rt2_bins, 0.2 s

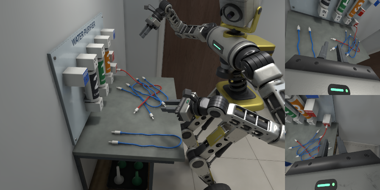R 440 -324 271, 66 13 -74, 19 -98 0, 28. L 394 233 144, 69 -60 -39, -55 -80 25, 28. Base. Camera 556 849 616, -9 -83 -55, -100 10 1

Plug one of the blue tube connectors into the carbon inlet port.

0 122 114 126 128 128 135 189 140 102 122 138 134 126 191 128 128 128
